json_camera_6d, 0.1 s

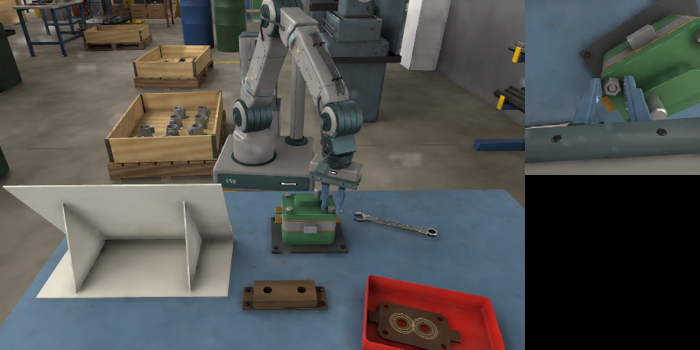R 168 75 886, 1 86 51, -90 -22 38, 24. Base. Camera 635, -1 -86 -51
{"arm": {"position": [0.168, 0.075, 0.886], "rotation": [-0.437, 0.458, -0.774, -0.899, -0.217, 0.379], "gripper": 0.024}, "base": [0.000, 0.000, 0.000]}

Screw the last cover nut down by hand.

{"arm": {"position": [0.167, 0.075, 0.887], "rotation": [0.080, 0.508, -0.858, -0.997, 0.050, -0.063], "gripper": 0.024}, "base": [0.000, 0.000, 0.000]}
